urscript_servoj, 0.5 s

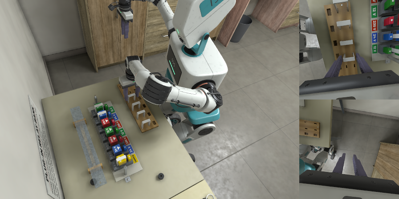R joints 150 79 -122 115 -69 110 22, 334 -390 192, 0 0 -100, 25 -97 0, 31. L joints 122 9 -115 109 -64 64 13, 350 -2 57, 0 0 -100, 96 27 0, 57. Torso joints 217. Base. Camera 478 678 952, -20 -57 -80, -97 21 10
servoj([2.6183, 1.3730, -2.1375, 2.0006, -1.1985, 1.9129, 0.3818]) # right
rq_move(194) # right
servoj([2.1253, 0.1560, -2.0004, 1.9007, -1.1093, 1.1225, 0.2196]) # left
rq_move(142) # left
set_torso([0.217])
set_base([0.000, 0.000, 0.0000])

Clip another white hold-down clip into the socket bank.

rq_move(190) # left
set_base([0.000, 0.000, -0.0001])
